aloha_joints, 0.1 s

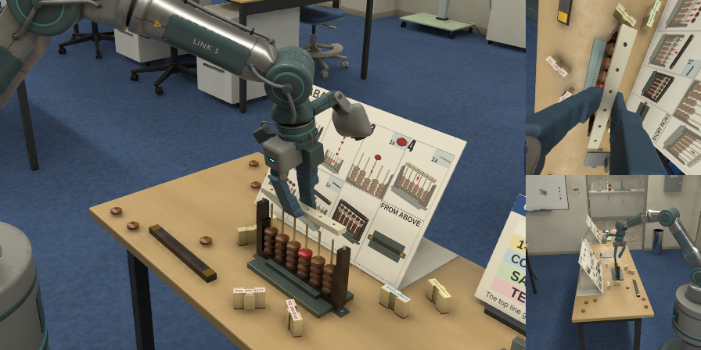R joints 33 34 80 9 58 43, 600 -324 168, 19 4 -98, 97 18 19, 19. Torso joints 46. Base. Camera 54 -1127 709, 44 78 -45, 87 -49 1
[0.567, 0.586, 1.400, 0.156, 1.015, 0.748, 0.21, 0.046, 0.000, 0.000, 0.000]

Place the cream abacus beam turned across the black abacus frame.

[0.568, 0.591, 1.400, 0.157, 1.012, 0.746, 0.09, 0.046, 0.000, 0.000, 0.001]
